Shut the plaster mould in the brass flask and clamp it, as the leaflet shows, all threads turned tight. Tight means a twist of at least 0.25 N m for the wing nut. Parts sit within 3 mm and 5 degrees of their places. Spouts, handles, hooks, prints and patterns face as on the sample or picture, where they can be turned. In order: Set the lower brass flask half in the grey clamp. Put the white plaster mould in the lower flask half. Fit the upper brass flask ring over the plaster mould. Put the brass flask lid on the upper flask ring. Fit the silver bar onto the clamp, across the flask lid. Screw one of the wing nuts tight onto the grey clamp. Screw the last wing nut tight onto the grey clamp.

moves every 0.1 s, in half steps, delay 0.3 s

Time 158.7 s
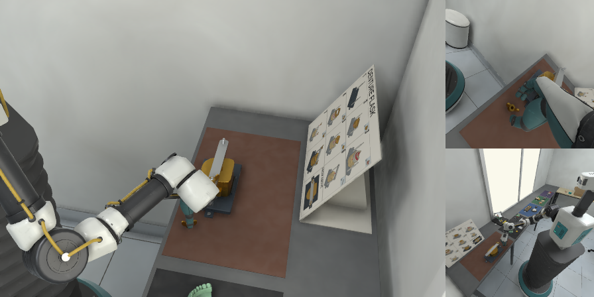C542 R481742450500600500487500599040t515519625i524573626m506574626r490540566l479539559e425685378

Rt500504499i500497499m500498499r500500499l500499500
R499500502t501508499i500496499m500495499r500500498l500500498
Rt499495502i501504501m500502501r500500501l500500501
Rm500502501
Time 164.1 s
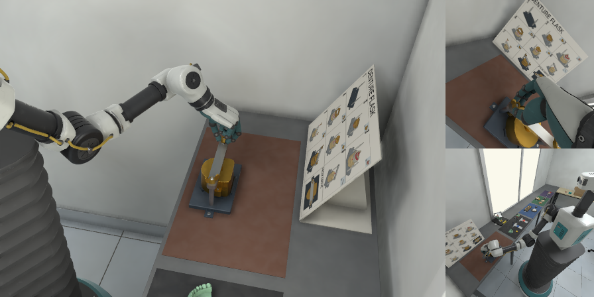C542 R503723506500600499600500499010t515534624i524560626m507559625r490542556l478541551e416683456

R507492500t501500500i500499500m500499500
R509490501t500498500i500503500m500502500
R508490505500498500500t500498500i500506500m500505500
R511492516501494498500t500493499i500512500m500511500r500499502l500499501
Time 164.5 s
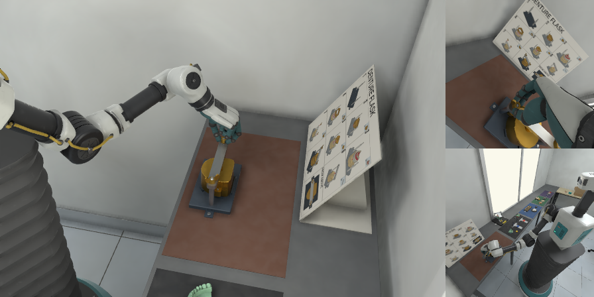C542 R503723506500600499600500499011t515534624i524559626m507559625r490542556l478541551e417683456

R515492529501490498500t501489499i500513500m500514501r500498506l501498505
R524494530500488500500t501490498m500510500r500500505l500499504
R529496521500488500500t500495499r500500503l501499503
R534496506500488500500t499500500r500500502l500500502
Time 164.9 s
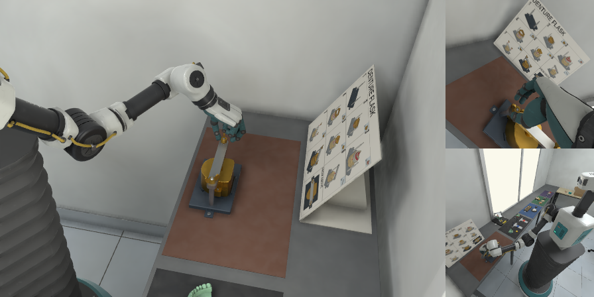C542 R506722508500600499600500501028t515524625i524568626m507566625r490541557l478540552e418682457

R533494493503486499500t500503501m500501500r500500502
R529496478501486498500t501506501r500500502l501500502
R520496470501486498500t500508500r500500502l501500502
R503498462500488500500t498508499r500500502
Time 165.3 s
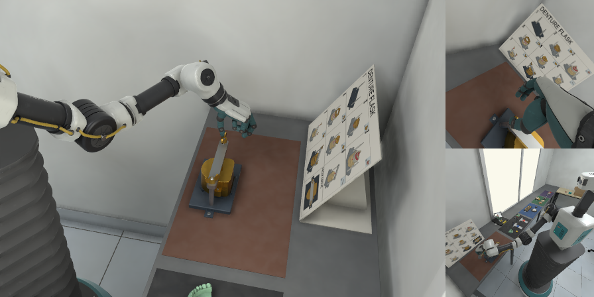C542 R511722512499600499600501509046t514514624i524575626m507574625r490541562l478539556e424677459

R489496462500486500500t496507499r500500502l500500502
R473498468498486499500
R462498478498486499500t494500500r500499501
R453500496500486500500t496497500
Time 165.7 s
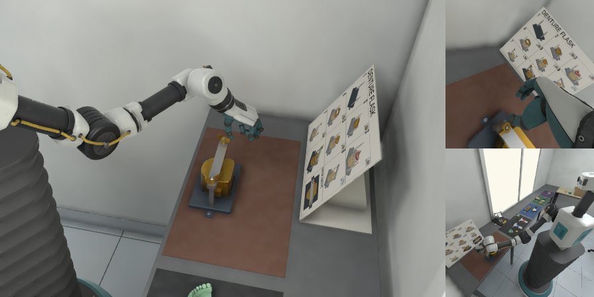C542 R515722506499600500598501519038t519521624i524575626m507574625r490541564l479539558e427678455

R455500511500486500500t497494501
R463500528500486500500t499493501
R475498539500488500500t501492501
R491496544500488500500t503493500
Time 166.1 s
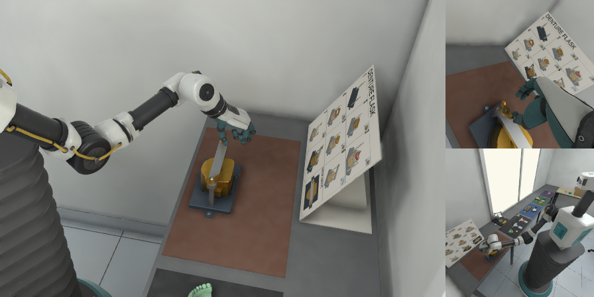C542 R509722503500600500596500528034t512526623i524575626m507574625r490540566l478539560e422685449

R506496542500488500500t504495500
R519496534500486500500t506498500
R529496526500486500500t506501500
R535496508500488500500t506504500
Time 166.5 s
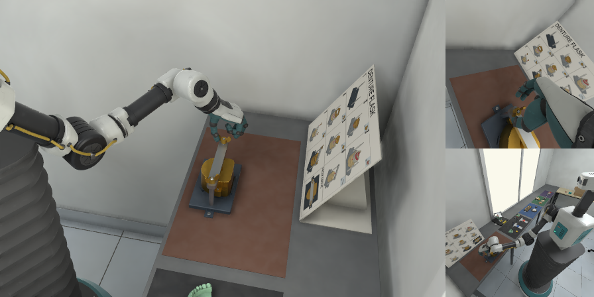C542 R505722510500600499593500537043t510517624i524575626m507574625r490540566l478539560e419684452

R537496495501488498500t504506500
R529496478501488498500t502508500
R518494469501486498500t499509500
R503496462500486500500t497508500
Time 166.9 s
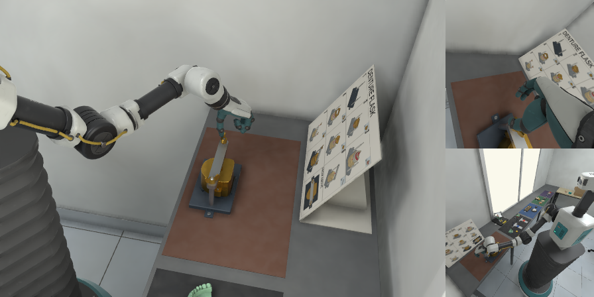C542 R511722514499600499589501545047t517512624i524575626m507574625r490540566l478539560e425679456

R490496460500486500500t495506500
R475500465500486500500t493502500
R464500474500486500500t492499500
R457502489497486501500t493495500
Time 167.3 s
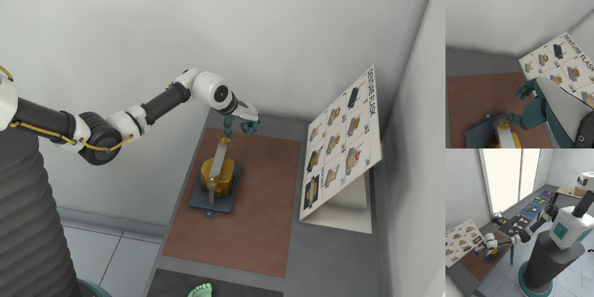C542 R514722509500600500585500553037t521522624i524575626m507574625r490540566l478539560e428680451

R455502504497486501500t495493500
R459500523500486500500t499492500
R470498535500488500500t501493500
R484496542500488500500t503494501
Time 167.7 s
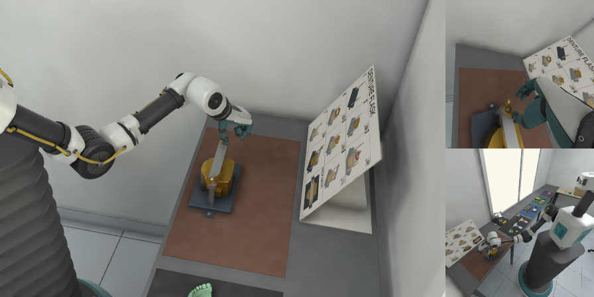C542 R508722505500600499579501561034t512525624i524575626m507574625r490540566l478539560e425685446

R501496543500488500500t505496501
R515496536502486501500t506499501
R527496525500486500500t507503500
R535496508501488498500t505506500
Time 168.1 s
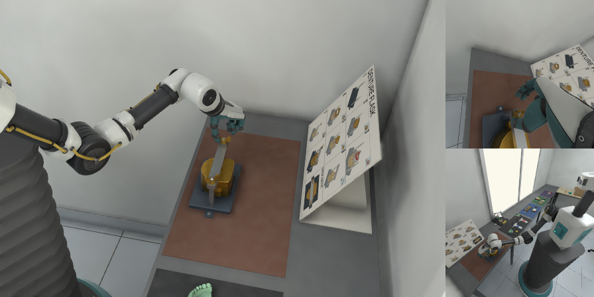C542 R504722512500600499573501568044t509516624i524575626m507574625r490540566l478539560e422685449

R535496497501488498500t503508500
R529496481501488498500t500509499
R522494469501486498500t497509499
R507496459500486500500t495507499
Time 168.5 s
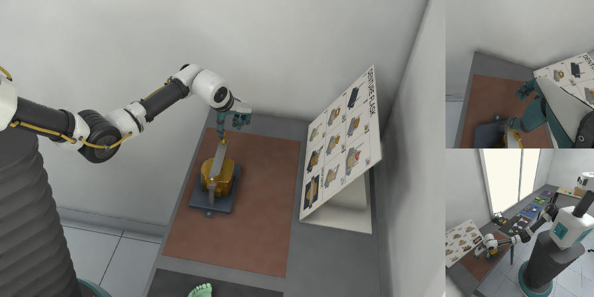C542 R508723516499600499567501574048t517512625i524575626m507574625r490540566l478539560e428679453

R492498457498486499500t494503500
R476500463498486499500t493499500
R464500472498486499500t493496500
R457500486500486500500t495494501
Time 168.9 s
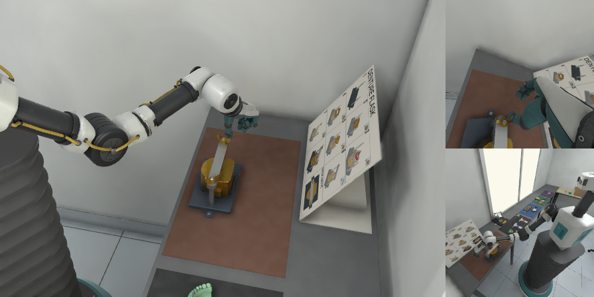C542 R512722511499600500560500580035t520525624i524575626m507574625r490540566l478539560e432678449

R455500504500488500500t499492501
R460498522500488500500t501492501
R467498533499486502500t503493501
R483498541499486502500t504496501
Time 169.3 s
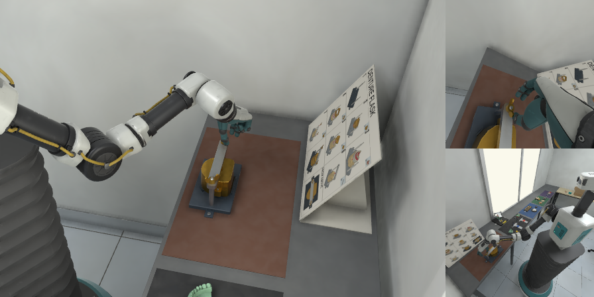C542 R506723507500600500552500586036t511524624i524575626m507574625r490540566l478539560e429684443

R497498541500486500500t506499500
R513496535501488498500t506502500
R526496526501488498500t506505500
R533494512500488500500t504508500
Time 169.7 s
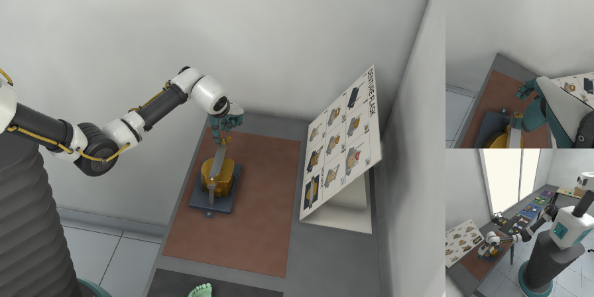C542 R501723513500600499544501590046t511514625i524575626m507574625r490540566l478539560e427683447

R532494502500488500500t501510499
R508496498501498498500t498509499
R484496499501506498500t496507499
R477496499t495504499
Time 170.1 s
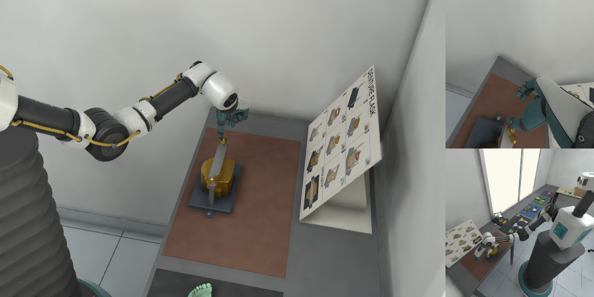C542 R506723518500600499535501594045t520514625i524575626m507574625r490540566l478539560e433676451

R486494500500504500500t497499500
R496496500t499497501
hold
Rt500498500
